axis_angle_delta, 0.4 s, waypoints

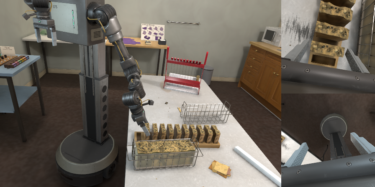R 312 44 494, 0 0 -100, 0 -100 0, 110. L 211 646 91, -24 41 -88, 86 50 0, 96. Base. Camera 1045 985 750, -81 -38 -44, -46 89 7

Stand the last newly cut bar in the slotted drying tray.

right position: 0.0 0.0 0.0
left position: 0.0 -1.0 6.2; rotation: 0.14 -0.25 -0.96 1.1
